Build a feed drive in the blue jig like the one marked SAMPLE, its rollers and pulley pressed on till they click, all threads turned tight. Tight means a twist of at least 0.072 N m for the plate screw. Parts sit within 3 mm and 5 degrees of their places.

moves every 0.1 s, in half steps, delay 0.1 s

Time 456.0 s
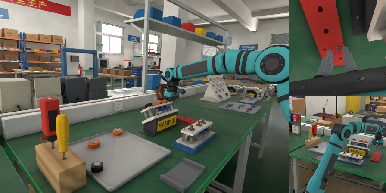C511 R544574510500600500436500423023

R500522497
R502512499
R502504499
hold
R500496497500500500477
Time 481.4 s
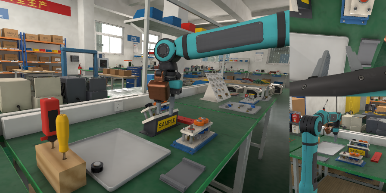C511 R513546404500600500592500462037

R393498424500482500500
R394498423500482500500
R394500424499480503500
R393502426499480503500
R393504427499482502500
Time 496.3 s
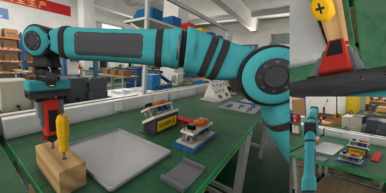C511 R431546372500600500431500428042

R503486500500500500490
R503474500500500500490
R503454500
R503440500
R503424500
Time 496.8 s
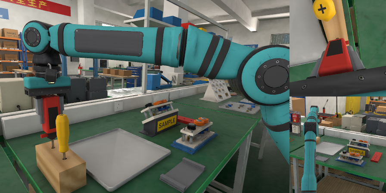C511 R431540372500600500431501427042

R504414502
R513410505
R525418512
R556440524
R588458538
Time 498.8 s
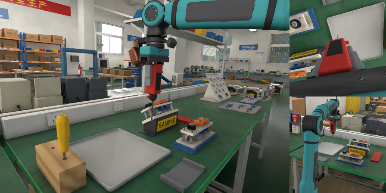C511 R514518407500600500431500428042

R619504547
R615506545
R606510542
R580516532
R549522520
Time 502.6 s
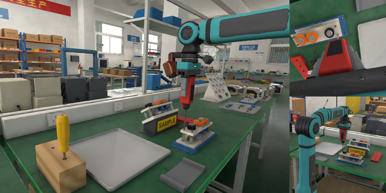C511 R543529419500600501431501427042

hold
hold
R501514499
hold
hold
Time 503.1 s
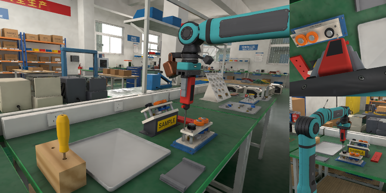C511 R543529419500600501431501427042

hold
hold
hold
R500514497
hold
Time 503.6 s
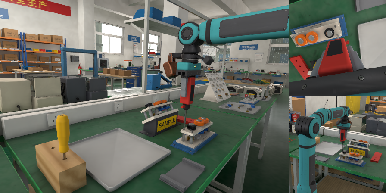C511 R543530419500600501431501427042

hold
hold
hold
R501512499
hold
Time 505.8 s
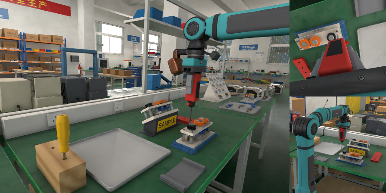C511 R549526415500600500431500428042

R504510496
R501510499
R501510499
R503510497
R501512499
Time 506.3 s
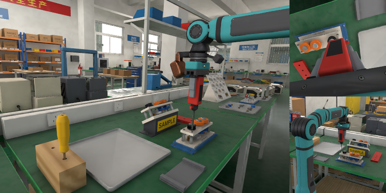C511 R550529414500600500431500428042

R501516499
hold
hold
hold
hold
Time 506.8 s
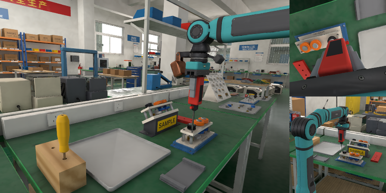C511 R550529414500600500431500427042

hold
R501516499
hold
R501516499
hold
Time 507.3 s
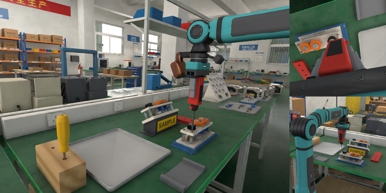C511 R550529414500600500431500427042

R500516500
hold
hold
R501516499
hold
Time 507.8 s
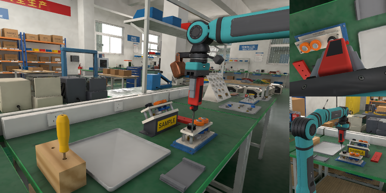C511 R550529414500600500431500427042

hold
hold
R501516499
hold
hold
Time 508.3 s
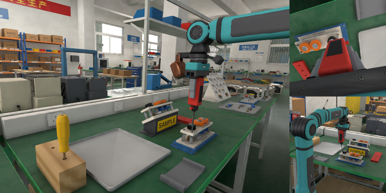C511 R550529414500600500431500427042

hold
hold
hold
R501516499
hold
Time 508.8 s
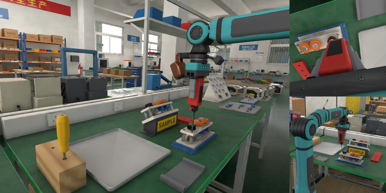C511 R550530414500600500431500427042

hold
hold
hold
hold
hold
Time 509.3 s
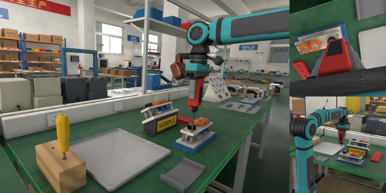C511 R550530414500600500431500427042

R500514500
hold
hold
hold
hold
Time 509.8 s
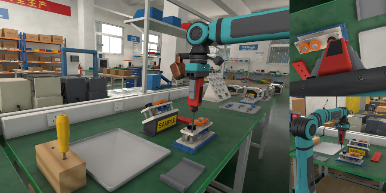C511 R550530414500600500432500426042

hold
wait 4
R501508499
R501502499500500500500
R501500499500498500500
R501494499500494500500
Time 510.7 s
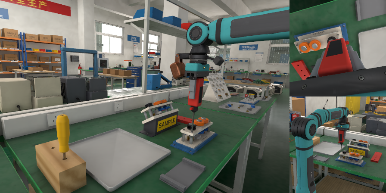C511 R550530414501600500433500426042

R501476499
R503452500
R508430503
R516426512
R536444535500502500500
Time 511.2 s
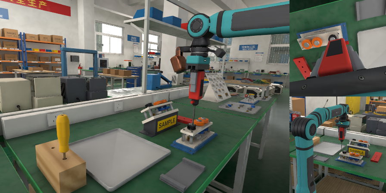C511 R551520415500600500434500425042

R556466558
R573484577500504500500
R580492584
R583498587500504500500
R583504586
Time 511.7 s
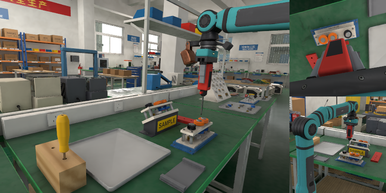C511 R566516432500600499433499426042

R580516584501504499500
R572528575
R553536554
R532532531
R514518512
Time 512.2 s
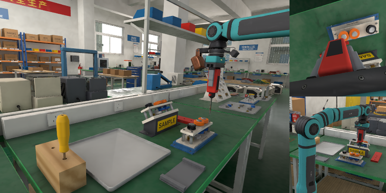C511 R581524448500600499431500427042

hold
R503498497
hold
hold
R501508499
R501520499
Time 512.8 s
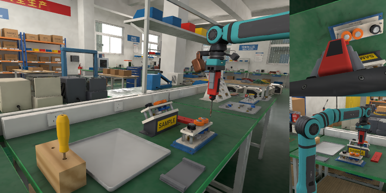C511 R581525448500600500431500427042

R501524499
R503518497501502501500
R502512496
R503508497
R501510499
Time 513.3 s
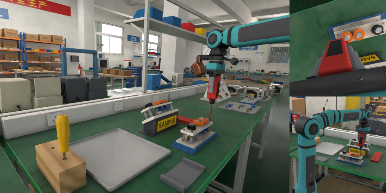C511 R581529448500600500431500428042

R500514500
hold
R500516500
hold
hold
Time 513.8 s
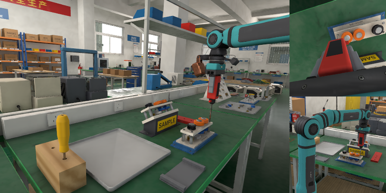C511 R581529448500600500431500428042

hold
hold
hold
R501516499
hold
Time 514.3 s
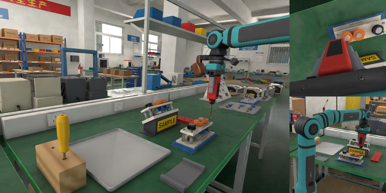C511 R581529448500600500431500428042

hold
hold
hold
hold
hold
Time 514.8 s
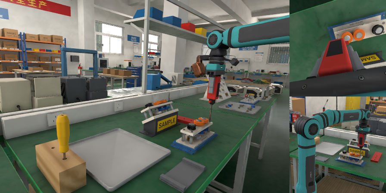C511 R581530448500600500431500428042

R501514499
hold
R501514499
hold
R500514500
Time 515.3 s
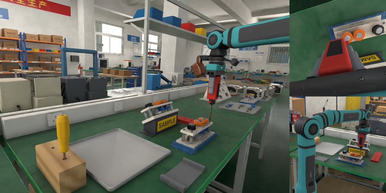C511 R581530448500600500431500428042

hold
hold
R501514499
hold
hold
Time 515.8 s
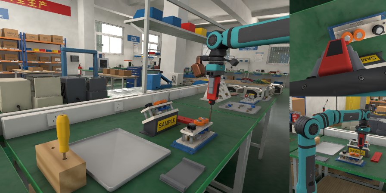C511 R581530448500600500431500428042

hold
R501514499
hold
hold
hold
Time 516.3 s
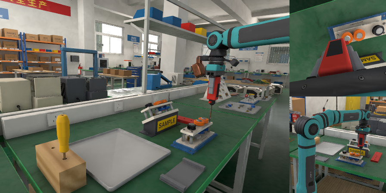C511 R581530448500600500432500427042

hold
hold
hold
hold
hold
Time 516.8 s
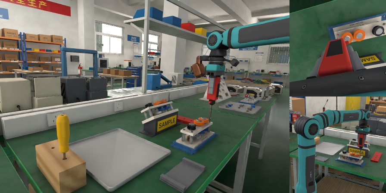C511 R581530448500600500432500426042

hold
R501508499500502500500
R501502499
R501500499500498500500
R501496499500494500500
R501484499
R500474500
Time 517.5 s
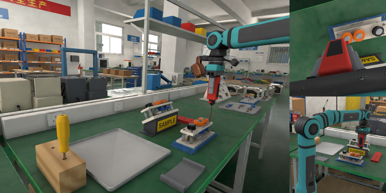C511 R581530448500600500434500425042

R491468508502506499500
R479474516500510500500
R469488525500508500500
R465496530
R474504522
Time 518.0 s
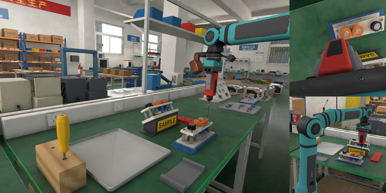C511 R576526452500600500431500428042

R487506510
R497508500
R500508497
R500510497
R501510499
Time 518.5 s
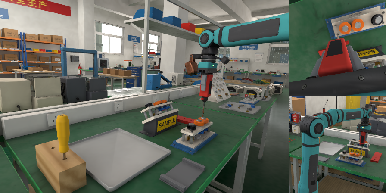C511 R574528454500600500431500428042

R501512499
R501516499
hold
R500516500
hold
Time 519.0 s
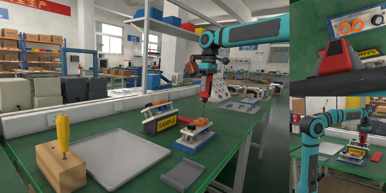C511 R575529454500600500431500428042

R500516500
hold
hold
R500516500
hold
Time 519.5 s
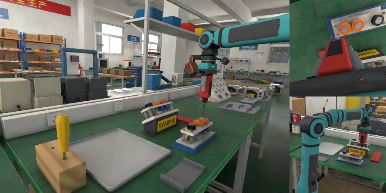C511 R574529454500600500431500428042

R500516500
hold
R501516499
hold
hold
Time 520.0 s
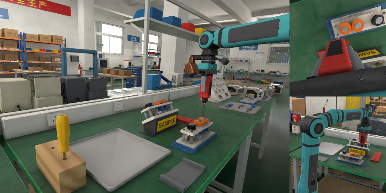C511 R574529454500600500431500428042

R500516500
hold
hold
hold
hold
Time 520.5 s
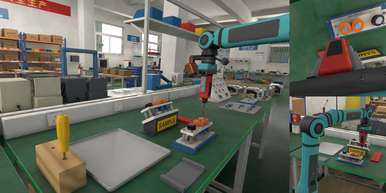C511 R574529454500600500431500428042

R501516499
hold
hold
hold
hold
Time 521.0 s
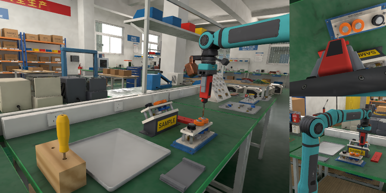C511 R574530454500600500431500428042

hold
hold
R500514500
hold
R500516500
